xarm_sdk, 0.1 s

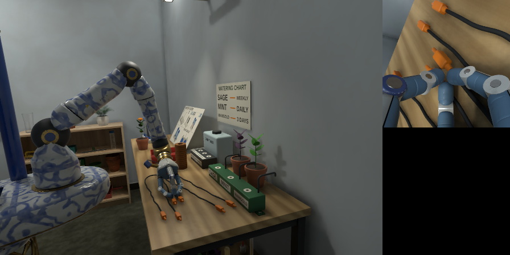R 390 -217 20, -26 -80 -54, 16 51 -84, 5, tips 0 -11 145, 9 4 145, -9 4 145. Base. Camera 38 -853 384, 57 81 -17, 81 -58 -5
arm.set_servo_cartesian([390.4, -216.5, 19.7, -122.6, 0.0, 162.4])
arm.set_gripper_position(27)
arm.move_thumb(0.0, -11.0, 145.4)
arm.move_index(9.1, 4.2, 144.7)
arm.move_middle(-8.7, 4.4, 144.5)
base.move(0.0, 0.0, 0.0)

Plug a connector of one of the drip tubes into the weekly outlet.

arm.set_servo_cartesian([390.5, -216.5, 19.6, -122.5, 0.0, 162.4])
arm.set_gripper_position(0)
arm.move_thumb(0.0, -7.9, 144.1)
arm.move_index(5.5, 3.3, 143.1)
arm.move_middle(-5.1, 3.1, 143.0)
base.move(0.3, 0.1, 0.0)
